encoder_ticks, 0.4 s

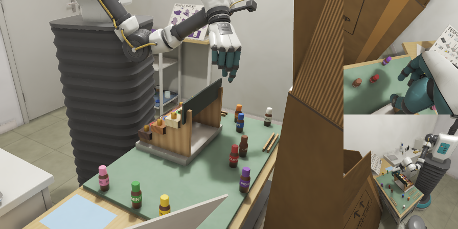R joints 28 -3 94 -36 -101 50, 508 -302 262, 0 0 -100, 45 -89 0, 16, tips 15 25 124, 15 69 126, 6 44 74, -10 40 66, -21 39 59. Torso joints 450. Base. Camera 586 -1083 513, -27 86 -43, 96 29 0
2365,2012,3120,1634,901,2622,16,15,25,124,15,69,126,6,44,74,-10,40,66,-21,39,59,450,0,0,2048

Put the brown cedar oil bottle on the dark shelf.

2339,2043,3038,1738,1065,2548,16,15,25,124,15,68,125,6,44,74,-10,40,66,-21,39,60,450,0,0,2048
